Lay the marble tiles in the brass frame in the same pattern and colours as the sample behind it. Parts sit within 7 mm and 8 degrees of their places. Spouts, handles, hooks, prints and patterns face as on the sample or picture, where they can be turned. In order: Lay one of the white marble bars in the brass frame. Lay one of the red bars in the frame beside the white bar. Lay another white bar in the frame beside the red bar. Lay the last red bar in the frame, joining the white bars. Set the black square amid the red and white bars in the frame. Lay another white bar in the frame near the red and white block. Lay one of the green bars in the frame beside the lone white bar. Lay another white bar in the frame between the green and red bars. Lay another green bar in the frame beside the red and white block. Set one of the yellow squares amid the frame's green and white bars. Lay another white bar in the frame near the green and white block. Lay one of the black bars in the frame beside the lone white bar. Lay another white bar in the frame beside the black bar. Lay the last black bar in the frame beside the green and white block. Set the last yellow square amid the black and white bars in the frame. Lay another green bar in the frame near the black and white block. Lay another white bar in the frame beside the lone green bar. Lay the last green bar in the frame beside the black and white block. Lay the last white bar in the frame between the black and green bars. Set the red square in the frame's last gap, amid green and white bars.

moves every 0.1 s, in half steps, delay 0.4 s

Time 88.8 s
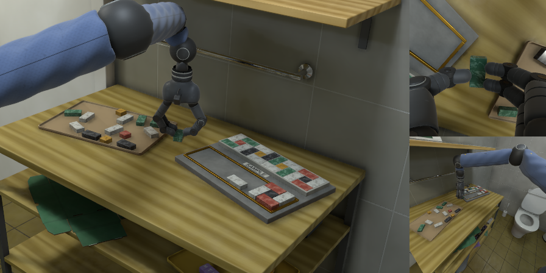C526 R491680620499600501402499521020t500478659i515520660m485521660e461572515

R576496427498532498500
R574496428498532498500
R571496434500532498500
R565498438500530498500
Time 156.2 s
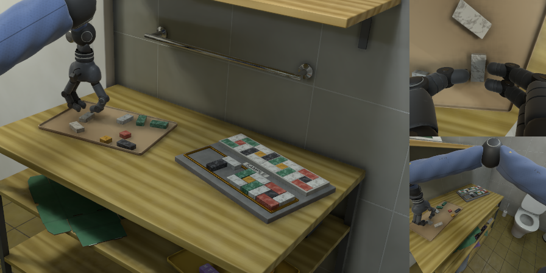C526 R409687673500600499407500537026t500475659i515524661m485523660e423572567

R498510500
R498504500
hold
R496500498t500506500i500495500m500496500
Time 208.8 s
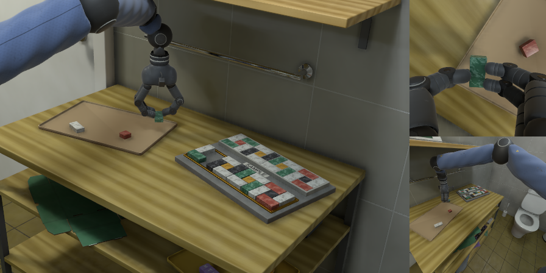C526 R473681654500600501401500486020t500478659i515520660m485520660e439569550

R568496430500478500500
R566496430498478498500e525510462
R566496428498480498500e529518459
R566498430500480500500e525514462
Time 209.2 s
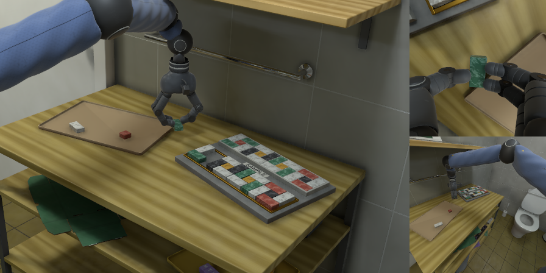C526 R488680638499600500405499470020t500478659i515520660m485520660e448568537

R565498434500478500500
R557496441500478498500e518514474
R546498452500482498500e520526478
R535506461500486500500
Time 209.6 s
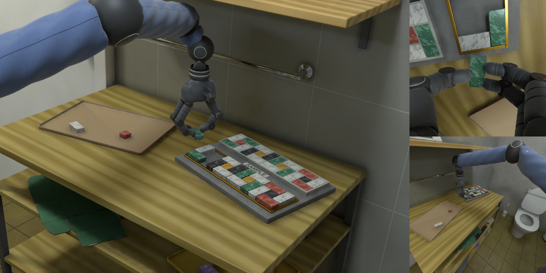C526 R504680623500600500411500455020t500478659i515520660m485520660e454568526

R522510474498488500500
R511508487498492498500
R502502496
hold
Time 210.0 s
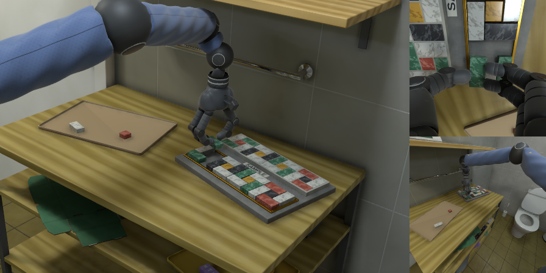C526 R516681611500600500418500442020t500478659i515520660m485520660e459569518

hold
hold
hold
hold
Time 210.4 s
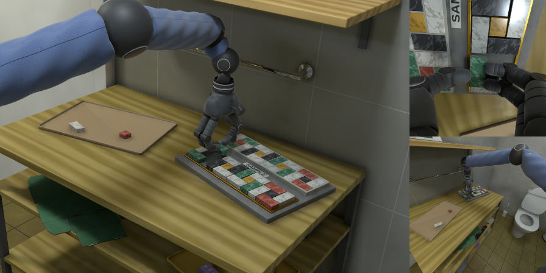C526 R519683609500600499421499438020t500478659i515520660m485520660e460571517

hold
R496496500
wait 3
R496506500502498500500
R496516498
R498520498
R498516498
R498512500
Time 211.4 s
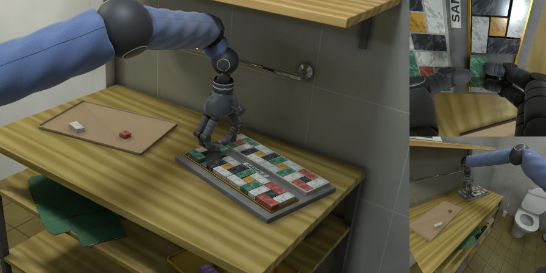C526 R519683609500600499421500438020t500478659i515520660m485520660e460571517

R498506498i500498499m500498499
R496502498t500501500i500499500m500499500
Rt500499500i500501500m500501500
Rt500497500i500502500m500502500
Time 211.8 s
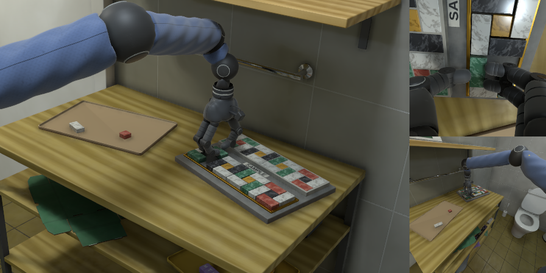C526 R519687609500600500422500438020t500478659i515520660m485520660e461573516

R498496500i500503500m500503500
R498496500t500498500
hold
hold
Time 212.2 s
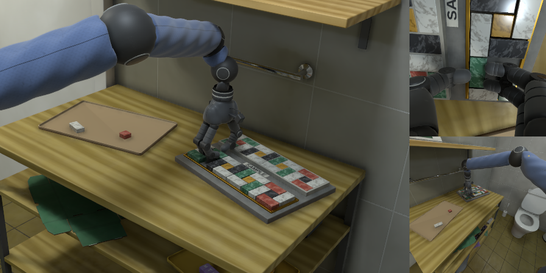C526 R519689609500600500422500438020t500478659i515520660m485520660e462574516

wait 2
R498488500
R496480500
R484472503
R473470508
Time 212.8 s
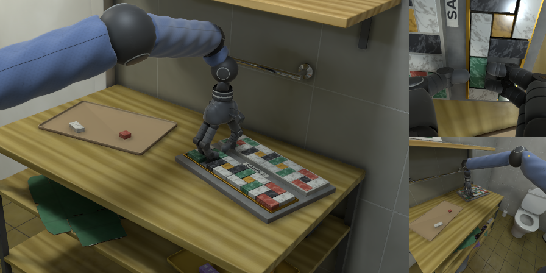C526 R519689609500600500422500438025t500475659i515523660m485523660e462574516

R453468516
R434470524
R414480533498502500500
R403488538
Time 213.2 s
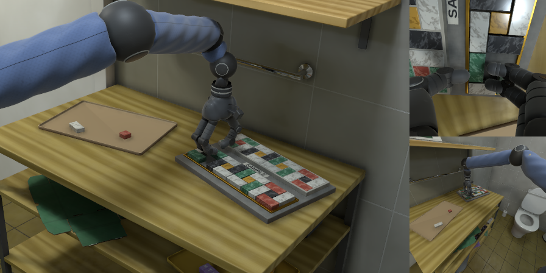C526 R518686609500600500422500438025t500475659i515523660m485523660e461572515

R397494541e490496519
R399494539e488494521
R397496539e488498525
R397498539500502502500e488500527
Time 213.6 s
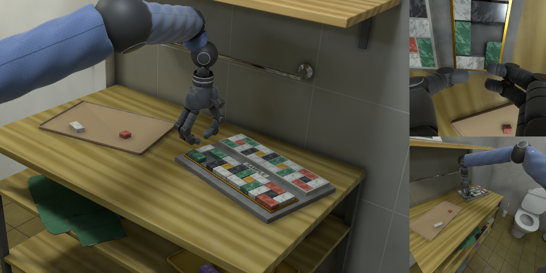C526 R502680615500600500421500438025t500475659i515523660m485523660e460568515

R399498539
R399496539
R397496539
R399496539
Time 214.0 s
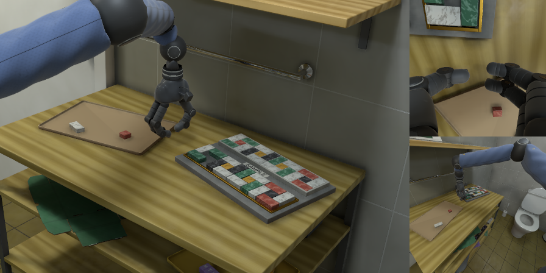C526 R480680624501600500421500439025t500475659i515523660m485523660e457565518

R397498539e477502542
R397496539500502502500e476500544
R399496539e474504546
R401496538e472506549
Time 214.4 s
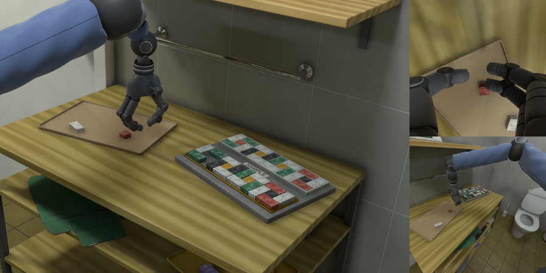C526 R458680632500600500421500439025t500475659i515523660m485523660e454564524

R399498539500500500500
R399498539
R405510536500502500500
R412520531
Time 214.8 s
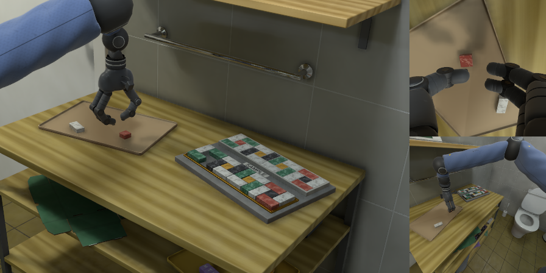C526 R436680640500600500420500440025t500475659i515523660m485523660e448564533

R428524526
R446520521e481516534
R465516513
R479512508
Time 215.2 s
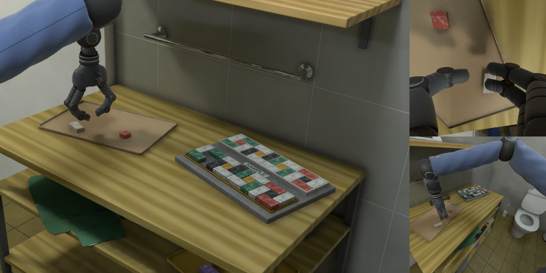C526 R416682648500600500419500441025t500475659i515523660m485523660e441565544

R488506503
R494500501
hold
hold
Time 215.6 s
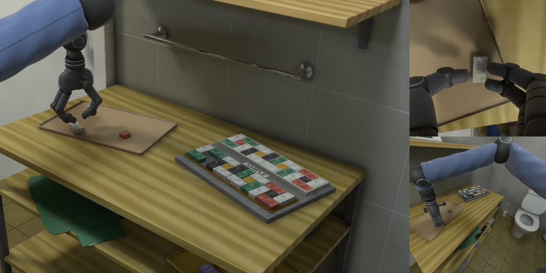C526 R406686652500600499419500441025t500475659i515523660m485523660e437568552

hold
hold
hold
R498498498
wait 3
R496506500
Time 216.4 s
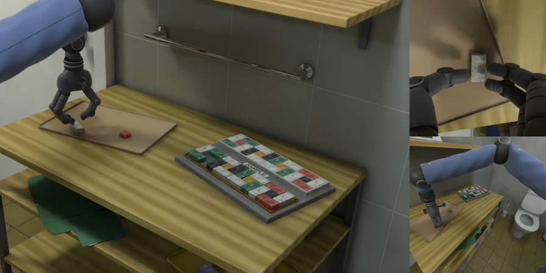C526 R405687653500600500420500441025t500475659i515523660m485523660e437568552

R496512502
R496516502
R496514500
R496512498
R498506498
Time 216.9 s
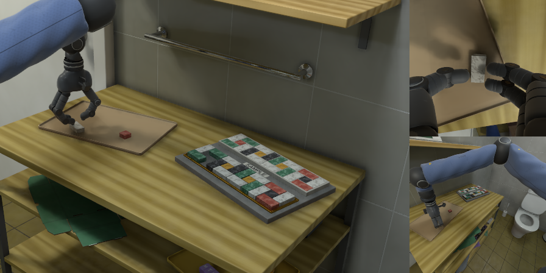C526 R405688652500600500420500441025t500475659i515523660m485523660e437569552

R498502500
hold
Rt500506500i500495500m500495500
hold
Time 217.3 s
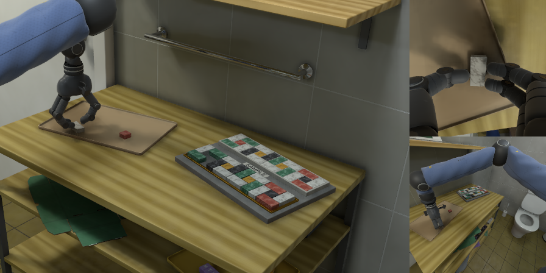C526 R404691653500600500420500441025t500475659i515523660m485523660e437571553

Rt500506500i500495500m500495500
Rt500500499i500499499m500499499
Rt500502498i500498498m500497498
Ri500497498
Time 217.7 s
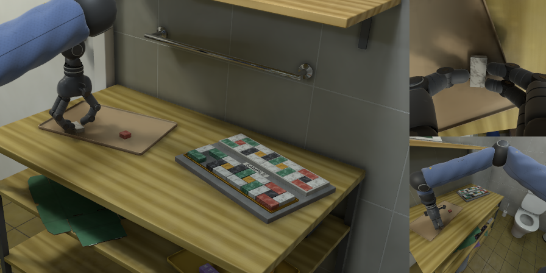C526 R404692653500600500420500441024t500476659i515523660m485523660e437572553

Rt500503498
hold
hold
R498496498
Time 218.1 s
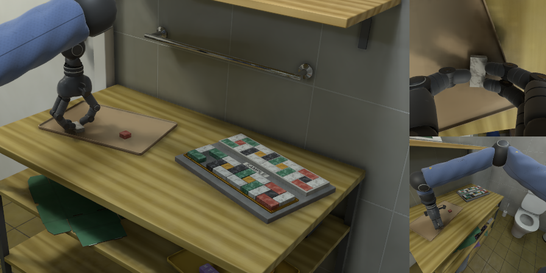C526 R404692653500600500420500441020t500478659i515520660m485520661e437572553

R498492498
R498488500
R496484500
R496480500
R498478498
R506474496500494500500
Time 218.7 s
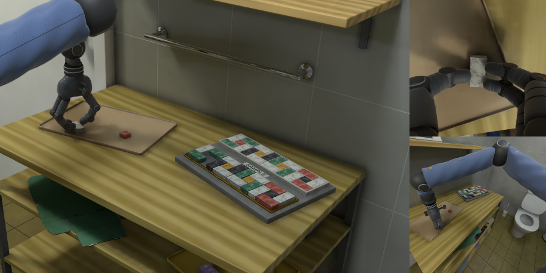C526 R404692653500600500420500441020t500478659i515520660m485520660e437571553

R515472491500488500500
R533474483500480500500
R548476474500472500500e513476469
R565478464500466500500e521474458
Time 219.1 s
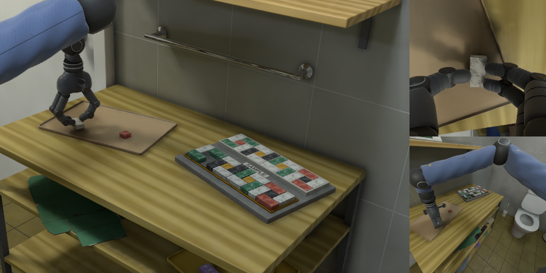C526 R404688653500600500420500441020t500478659i515520660m485520660e437569552

R579480457500464500500e526478452
R588486452500464500500e530484447
R592490452500462500500
R594492452500462500500
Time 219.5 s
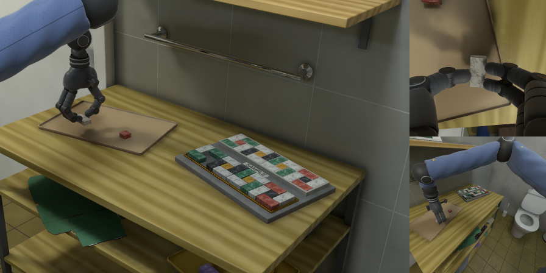C526 R412683649500600500429500430020t500478659i515520660m485520660e439565547

R594496452500462498500
R594496452500462498500
R594496450500462498500e519490458
R594496450500464500500e524504456
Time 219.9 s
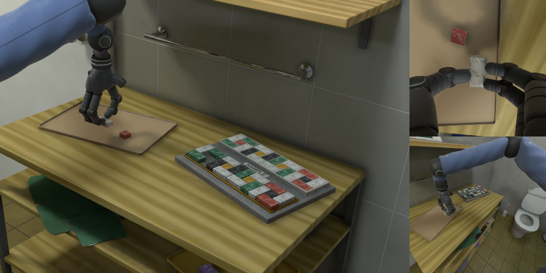C526 R428681641499600500448500414020t500478659i515520660m485520660e446560535

R594496450500462500500e530520455
R596500450500462498500
R594498450500462498500e525518462
R594494452500462498500e527526464
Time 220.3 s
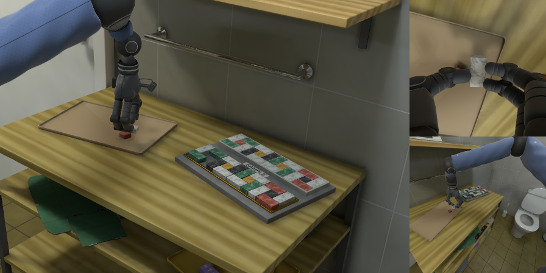C526 R452680629500600500478500402020t500478659i515520660m485520660e451557524

R592496452500462498500e520518470
R594496450500462498500e514512475
R592496452500462498500e518524476
R588496454500464498500
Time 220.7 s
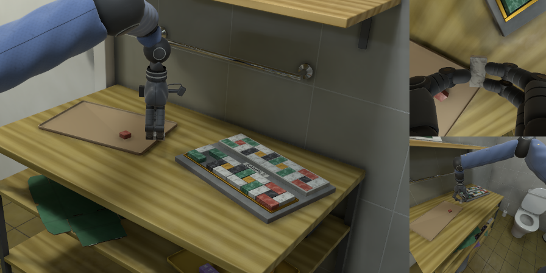C526 R474680618499600500507500400020t500478659i515520660m485520660e457560513

R579498457500464498500
R563500465500466498500e509520493
R548504474500470498500e514534495
R531510481500480498500
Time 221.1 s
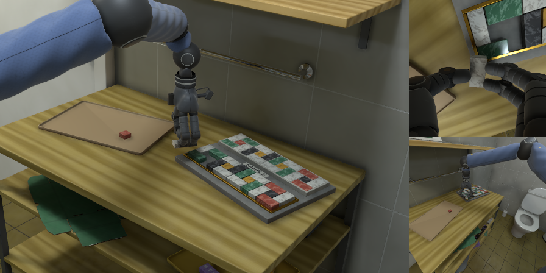C526 R492680609500600500532500405020t500478659i515520660m485520660e461563506

R517510491500488498500
R506504496500494500500
hold
R498496500500500498500
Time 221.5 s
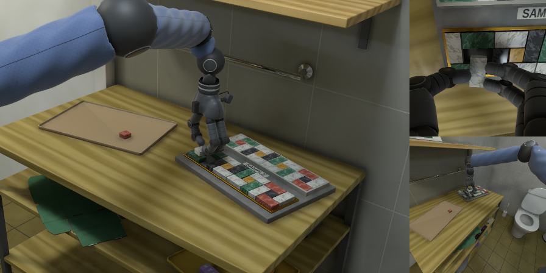C526 R510681600500600500557500418020t500478659i515520660m485520660e463567503

hold
hold
R496502498
R496508498
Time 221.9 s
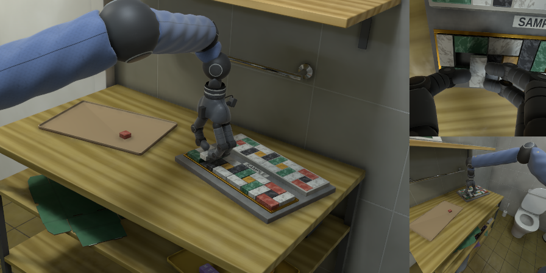C526 R512683599499600500562500422020t500478659i515520660m485520660e464568502

R498512498
R498512498
R496508498
R496504500i500498499
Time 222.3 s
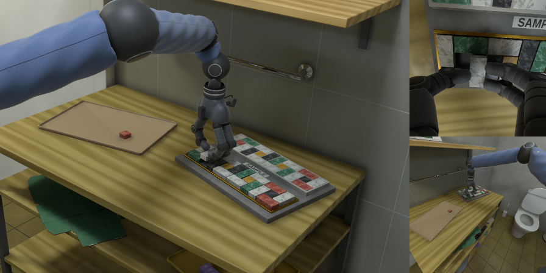C526 R513684599500600500562499422020t500478659i515520660m485520660e464568502

Rt500501500i500499500m500499500
Rt500499500i500501500m500501500
Rt500497500i500502500m500502500
Ri500503500m500503500
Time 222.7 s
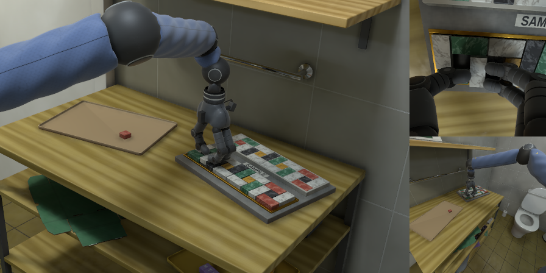C526 R513687598500600500562499422020t500478659i515520660m485520660e465570502

hold
hold
hold
hold
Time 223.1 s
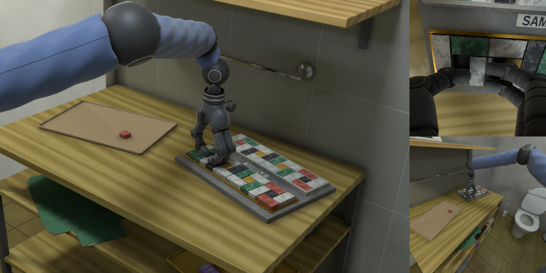C526 R513687599500600500562499422021t500477659i515521660m485521661e465570502

hold
R496488498
R496480500
R488472505
R477470512
R460472525500498500500
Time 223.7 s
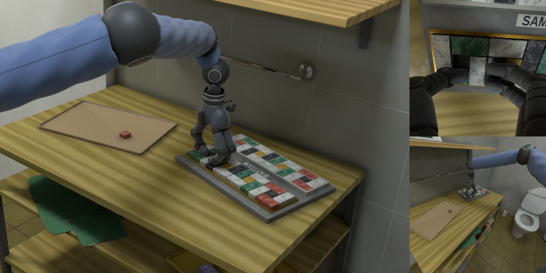C526 R513687599500600500562499422026t500475659i515523660m485523661e465570502

R445480537500496500500
R430488546
R420494551500496500500
R416496553
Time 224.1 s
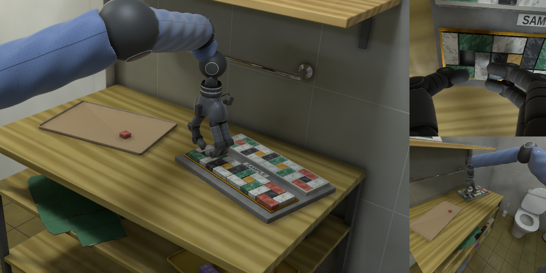C526 R510682600500600500562500422026t500475659i515523660m485523661e464567502

R414496553500496502500
R414496555e482498546
R416496555500496500500
R416496555
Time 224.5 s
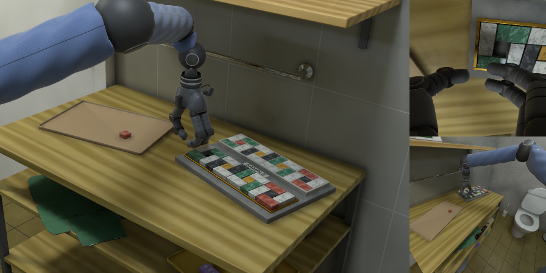C526 R496680609501600500564499423026t500475659i515523660m485523661e461565507

R414498553500496502500
R416498553
R418498553502496500500
R422508551
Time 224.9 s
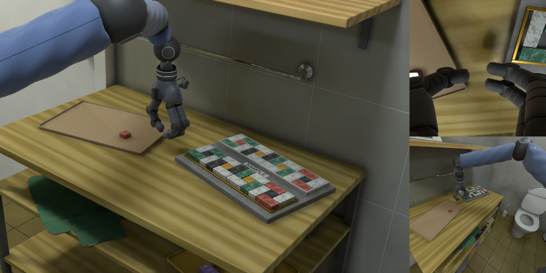C526 R476680623501600500566499425026t500475659i515523660m485523661e457564516

R428516546500496500500
R441522537
R454522528500498502500
R467518519502498502500
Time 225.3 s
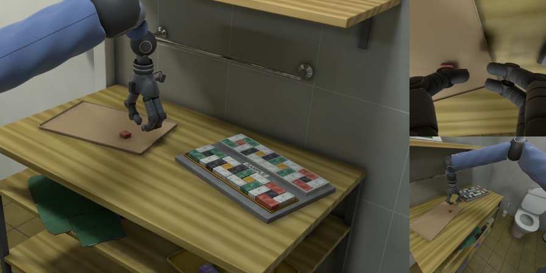C526 R461680633500600500568500427026t500475659i515523660m485523661e453564526

R481512512
R490504503
hold
hold
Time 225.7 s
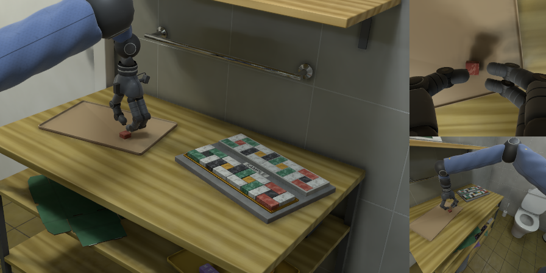C526 R447686642500600499570500428026t500475659i515523660m485523661e449567535

hold
R498504500
R498514498
R498518498500498500500
R498516498
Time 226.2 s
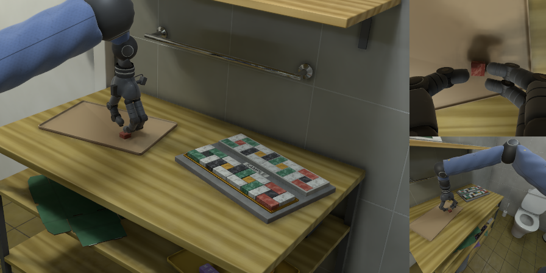C526 R445687643500600500570500429026t500475659i515523660m485523661e449568536

R496510498
R496506498
hold
hold
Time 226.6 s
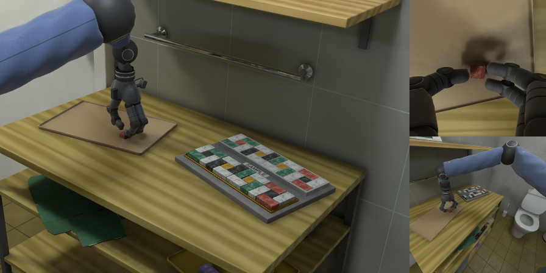C526 R445690642499600500571501429026t500475659i515523660m485523661e449570537

Rt500506500i500495500m500495500
Rt500507500m500494500
Ri500495500
Rt500500499i500499499m500499499
R498498500t500501498i500498498m500497498
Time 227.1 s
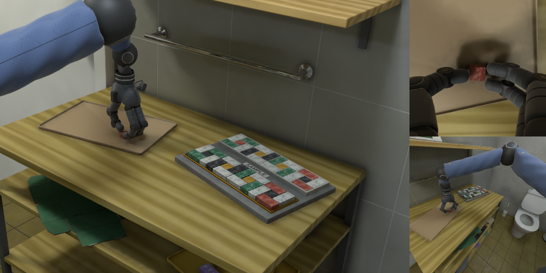C526 R445692642499600500571501429026t500475659i515523660m485523661e450571537

Rt500503497i500497497
Rt500503498i500498499
Ri500497499
hold
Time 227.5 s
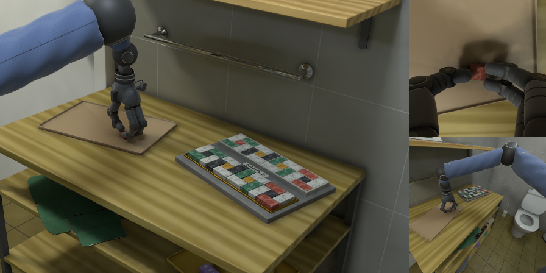C526 R445692642499600500571501429020t500478660i515521661m485521662e450571537

hold
R498494500
R498492500e493494509
R496488500e493494509
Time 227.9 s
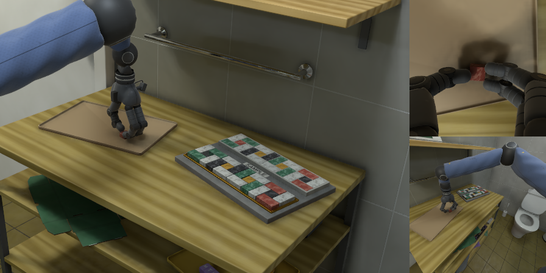C526 R445692642499600500571501429020t500478659i515520660m485520661e450571537

R496484500
R498482498
R498480498
R498484500
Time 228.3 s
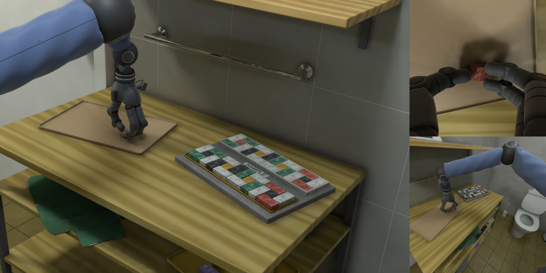C526 R445691642499600500571501429020t500478659i515520660m485520661e449570537

hold
hold
hold
R498486498500506498500
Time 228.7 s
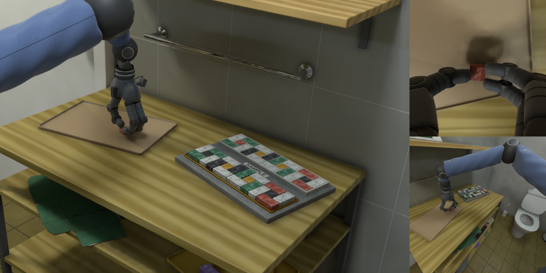C526 R445688642499600500571501429020t500478659i515520660m485520661e449568536

R502476496500512498500
R507472493500520500500
R513476491498528500500
R519480488498534500500
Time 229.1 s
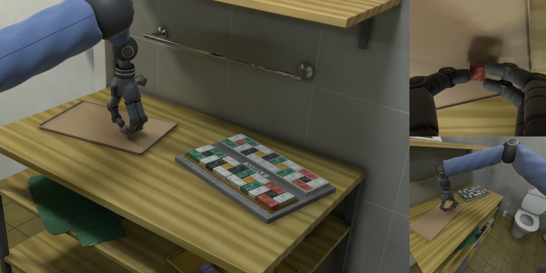C526 R446688642500600500570500429020t500478659i515520660m485520661e449568536

R521482488500538500500
R523484484500540500500
R523488484500538500500
R525492484498538500500e505504494
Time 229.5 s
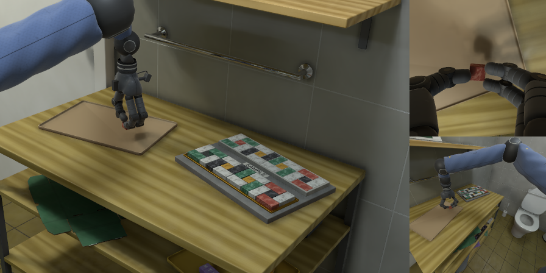C526 R447683641500600500559500420020t500478659i515520660m485520661e449567534

R525496484498538500500e498490496
R525496486500538498500e501494494
R525496484500538498500e509508489
R527498484500538500500e513516487
